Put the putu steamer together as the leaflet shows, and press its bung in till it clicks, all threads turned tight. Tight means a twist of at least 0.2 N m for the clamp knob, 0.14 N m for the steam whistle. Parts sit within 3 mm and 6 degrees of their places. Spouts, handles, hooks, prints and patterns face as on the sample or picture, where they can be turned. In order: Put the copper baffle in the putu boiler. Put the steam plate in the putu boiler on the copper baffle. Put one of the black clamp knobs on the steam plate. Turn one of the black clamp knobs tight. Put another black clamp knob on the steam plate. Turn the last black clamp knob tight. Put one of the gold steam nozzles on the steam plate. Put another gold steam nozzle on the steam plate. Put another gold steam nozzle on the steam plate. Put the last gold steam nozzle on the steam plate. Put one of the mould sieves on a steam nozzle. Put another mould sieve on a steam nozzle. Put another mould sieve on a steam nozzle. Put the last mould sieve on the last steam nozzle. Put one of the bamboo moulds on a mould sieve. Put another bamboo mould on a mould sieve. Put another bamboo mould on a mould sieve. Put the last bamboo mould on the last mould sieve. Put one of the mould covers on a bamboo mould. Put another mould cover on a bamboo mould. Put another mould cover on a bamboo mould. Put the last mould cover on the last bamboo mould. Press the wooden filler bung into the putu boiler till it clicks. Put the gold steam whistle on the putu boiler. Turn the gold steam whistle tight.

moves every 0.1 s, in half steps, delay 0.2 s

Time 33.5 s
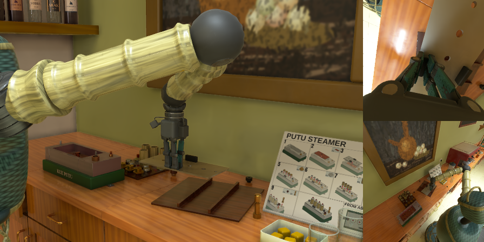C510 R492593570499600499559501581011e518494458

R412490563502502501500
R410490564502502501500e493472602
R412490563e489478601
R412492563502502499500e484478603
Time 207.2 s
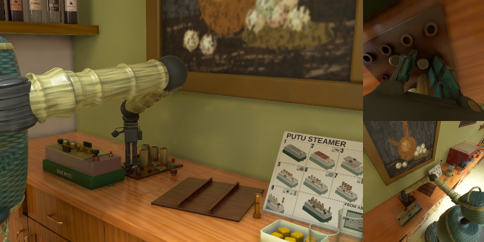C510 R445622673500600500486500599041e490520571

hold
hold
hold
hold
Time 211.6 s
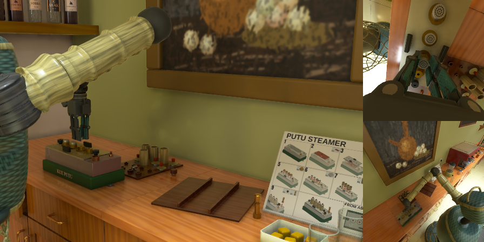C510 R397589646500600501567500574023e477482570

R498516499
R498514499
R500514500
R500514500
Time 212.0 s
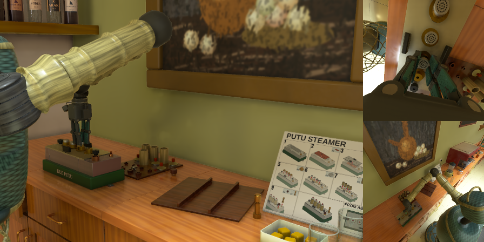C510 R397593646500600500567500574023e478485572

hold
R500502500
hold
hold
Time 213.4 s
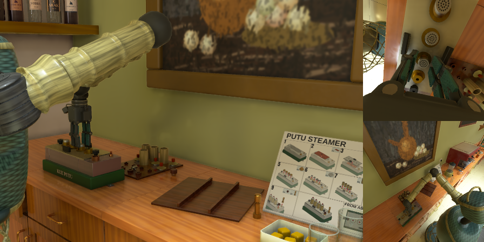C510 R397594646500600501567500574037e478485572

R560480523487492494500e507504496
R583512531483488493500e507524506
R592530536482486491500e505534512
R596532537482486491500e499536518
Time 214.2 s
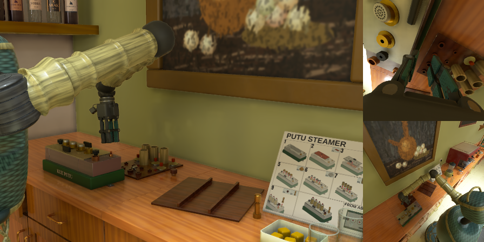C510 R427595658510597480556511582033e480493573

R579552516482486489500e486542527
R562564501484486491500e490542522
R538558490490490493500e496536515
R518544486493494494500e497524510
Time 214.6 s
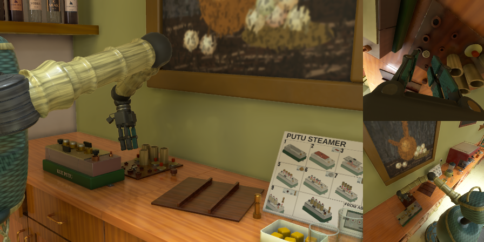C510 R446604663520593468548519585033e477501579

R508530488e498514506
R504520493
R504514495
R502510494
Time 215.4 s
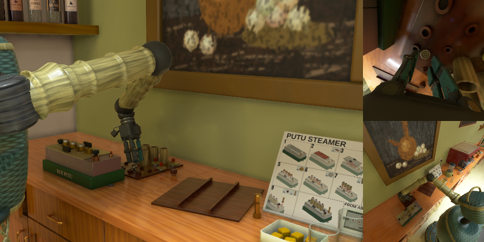C510 R451615660524591465546522586033e477508581

hold
R503508497498500499500
R507518491498502501500
R507522491
R506516493500502500500
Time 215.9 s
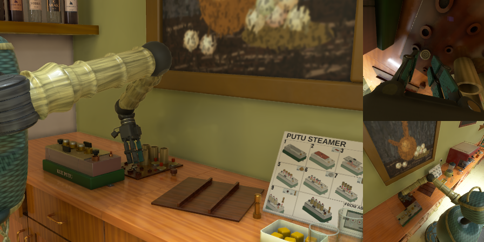C510 R451617659524590464546522586033e477509581

R504512495
R501510496
R501506496
R501502498
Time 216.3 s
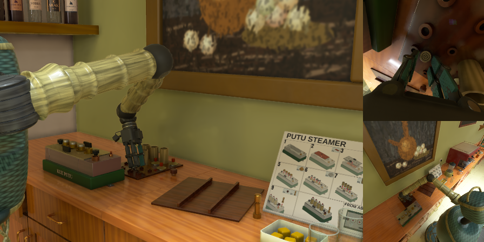C510 R452620658523590463547523585033e478511581

hold
R500502500500500500488
hold
hold
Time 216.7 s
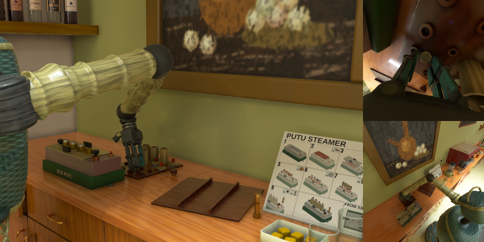C510 R452621657523590464547523585033e478511580

hold
hold
R500502500500500500494
hold
hold
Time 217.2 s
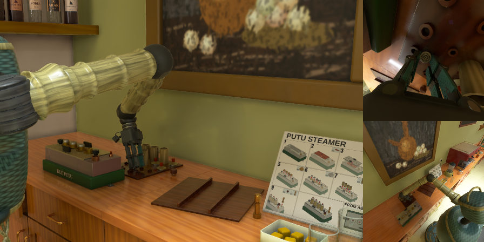C510 R452621657523590464547523585025e478511580

R500490500e503496497
R500474500500498500500e504488495
R496456499501492504500e511476484
R487446494502486509500e514470479
R478446490503478513500e517468476
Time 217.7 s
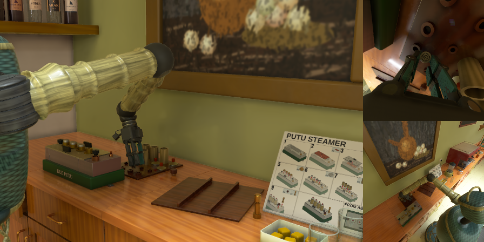C510 R452617657523590464546523586025e479510580

R469454485503472518500e523474471
R461460485504468522500
R457466482504468522500
R456466479503470519500
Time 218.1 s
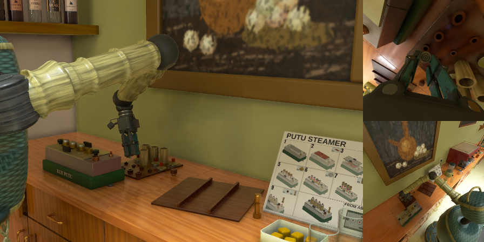C510 R447606655519594470526525593025e483503574

R453464481503470519500e522492473
R453466481504468522500e524500473
R456468479504468522500e524502473
R456468479502468521500e521504477
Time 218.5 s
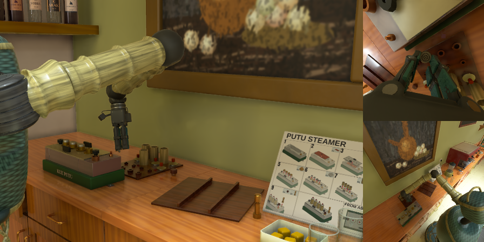C510 R437599651511597476499524597025e488500569

R455466481502468521500e520506479
R453466481505470520500e518506480
R455466481505470520500e518506480
R456466479504468522500e515508483
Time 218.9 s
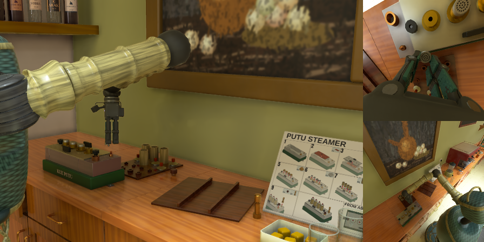C510 R429592647502598480475520595025e492500563

R456466479504468522500e514512485
R455468481503468519500e514514487
R455468481503468519500e510516493
R461482483503474518500e510522494
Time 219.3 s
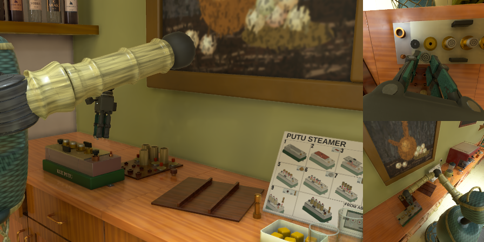C510 R418584641490598483448510585025e496501559

R469500485502480515500
R483512493502488509500
R494518498
R498516499
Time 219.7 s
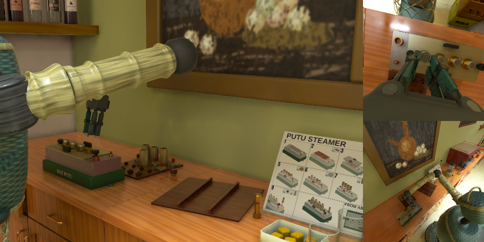C510 R410581638482597482433501574025e498506558

R500512500
R500508500
R500506500
hold
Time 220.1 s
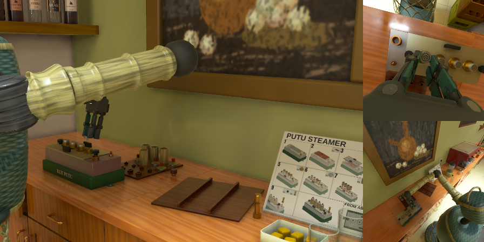C510 R410585638482597482432501573025e498507559

hold
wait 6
R500502500
R501506502
R501510502
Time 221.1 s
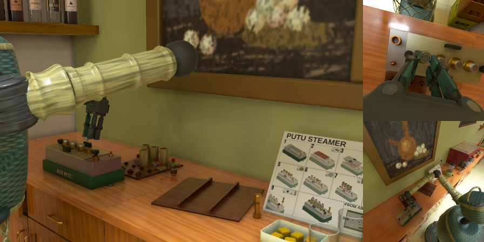C510 R410585638482597482432501573025e498508559

R501510504
R501510504
R501510502e501512502
R501512502498500499500
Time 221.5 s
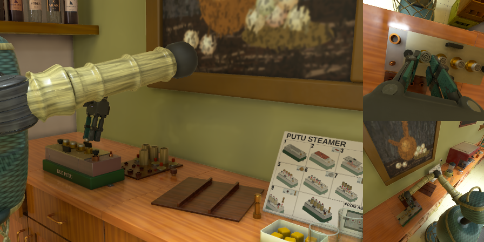C510 R410587639482597482432501573025e498509559

R503512503
R501512502
R499510502
R500510500
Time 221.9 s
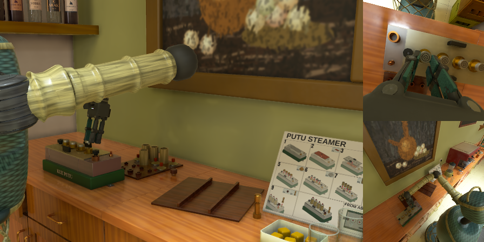C510 R411590639482597481432502574025e498511560

R500510500
R498512499
R498512499
R498510499
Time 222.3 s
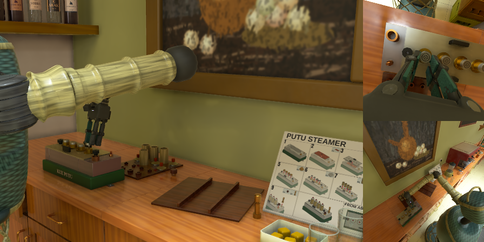C510 R411592639482597481432502573025e498512560

R500510500
R500510500
R500510500e502512501
R500508500
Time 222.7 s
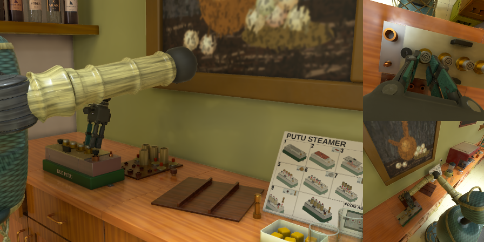C510 R411595639482597481432502573025e498513561

hold
hold
R498500499500500500510
R498500499500500500508
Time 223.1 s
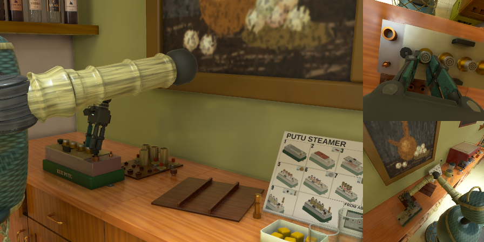C510 R411596639482597481432502573025e498514561

hold
hold
hold
hold
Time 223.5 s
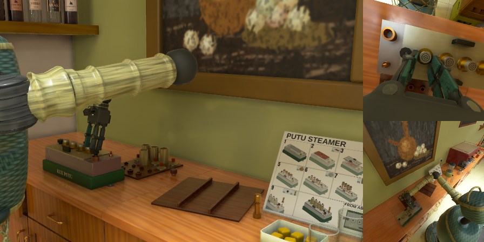C510 R411596639482597481432502573033e498514561

R501488502
R507476506500502500500
R517470515501508498500
R528472525501516496521e502484492
R537484533500526494500e502488494
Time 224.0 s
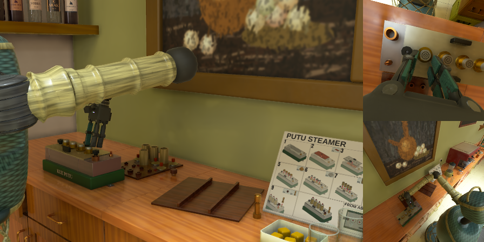C510 R412593640482597482433502574033e498513561

R540500534500534494500e501492496
R540506534500538494500e501492496
R540506534500538492500e501492496
R540508534500538492500
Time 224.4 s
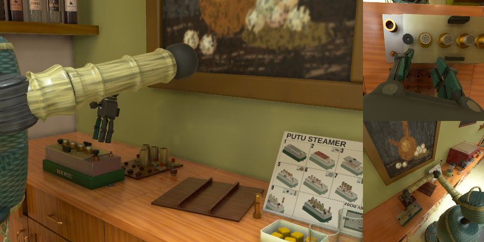C510 R420590647482597486451504587054e498510560

R540508534500536492500
R540508534500536492500
R540508534502538492500e498494501
R538508533502538492500e497498503
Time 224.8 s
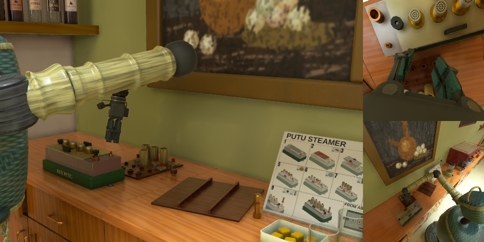C510 R429592655484598490477506597054e498508560

R540508534500536492500e491494510
R540508534500536492500e491494510
R540508534500538492500
R540506534500538492500
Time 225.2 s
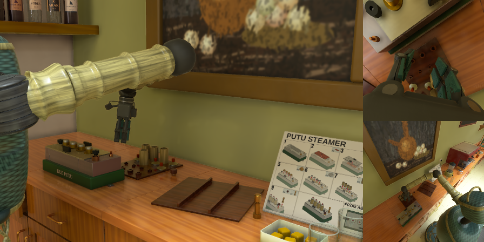C510 R438594663488599495506506600054e496507561

R541506532500536492500
R538508533502536492500e491498510
R540508534502538492500e490502514
R543508533500538492500e485496517
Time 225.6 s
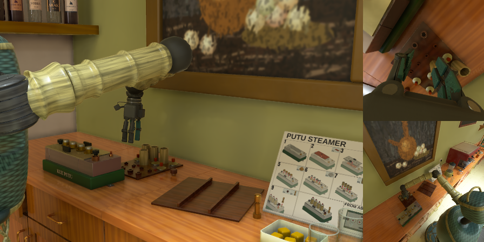C510 R446595670492600498534505594054e494505564

R541508532500536492500e484500519
R531516529500534492500
R525524522500528492500
R515522513502516494500
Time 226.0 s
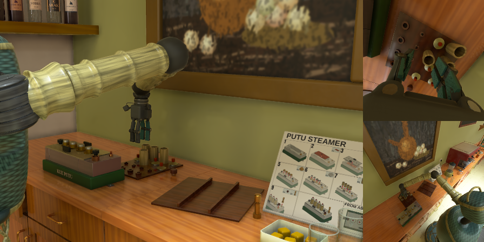C510 R454597677496600499557503582054e491505567

R503520503501506498500
R500516500
R500512500
R500508500
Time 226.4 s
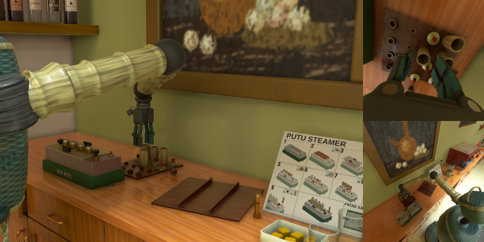C510 R458602680500600499568500574054e489507570

R498506499
hold
hold
hold
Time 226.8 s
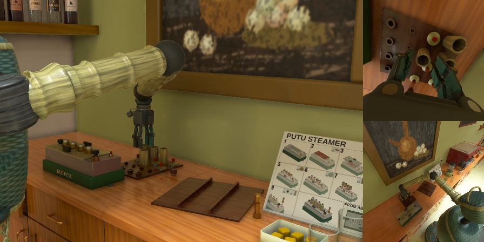C510 R458604680500600500567500574054e488508570

R501510498
R499522498e504516499
R499534498e503524503
R500538500e501522502
R500532500e501520502
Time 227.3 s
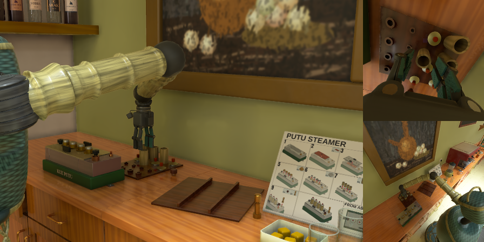C510 R458606680500600500567500574054e489509571

R498522499e499510502
R498512499e500506500
Re501502498
hold
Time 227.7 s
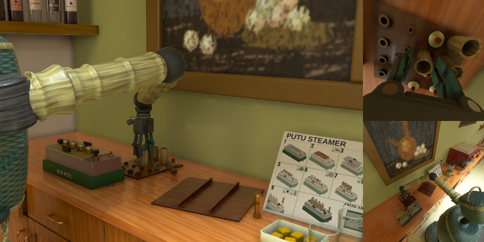C510 R458613680500600500567500574054e489513571

R500498500500500500478
hold
hold
hold
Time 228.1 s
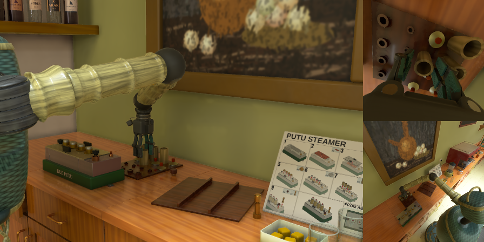C510 R458614680500600500567500574052e489514572

hold
R500500500500500500495
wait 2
R500488500
R497474497
R484456489
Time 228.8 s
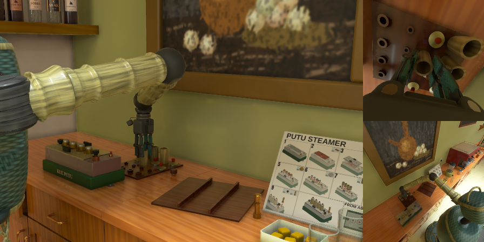C510 R458614680500600500567500574036e489514572

R469444479
R449440465e506452479
R430446452e506452477
R422448445e502448478
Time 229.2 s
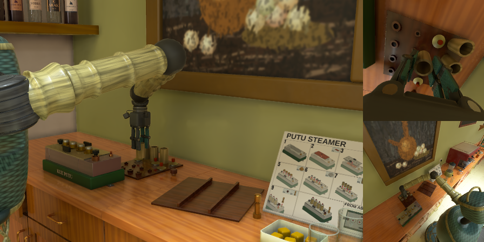C510 R453604676500600500568500574036e489507569

R422448445e500450479
R420448445e497452482
R419450447e492452485
R419448447e489452487
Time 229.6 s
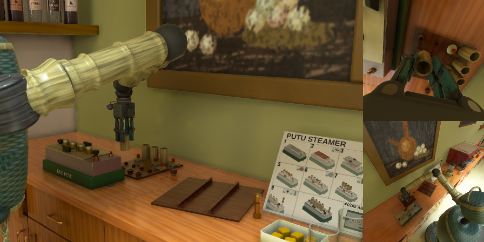C510 R437592664500600501568499574036e490495564

R420448445e487454488
R420448445e484452489
R419450447e484454489
R423452449e481458493
